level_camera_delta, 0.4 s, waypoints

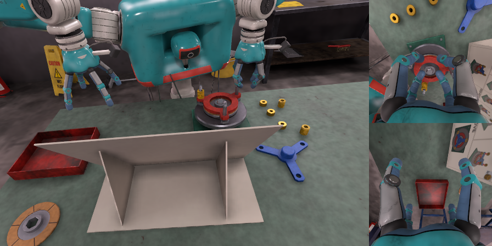R -266 266 465, 0 100 1, -67 1 -74, 126, tips 0 -73 123, 72 0 123, 0 72 123, -72 0 123. L 167 318 556, 1 100 0, 57 0 -82, 38, tips 0 26 123, 26 0 123, 0 -25 123, -25 0 123. Base. Camera 490, -6 64 76, 100 9 0

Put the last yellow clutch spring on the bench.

R500500500 L358511551500500500499t500500500i500500500m500500500r500500500 B500500500
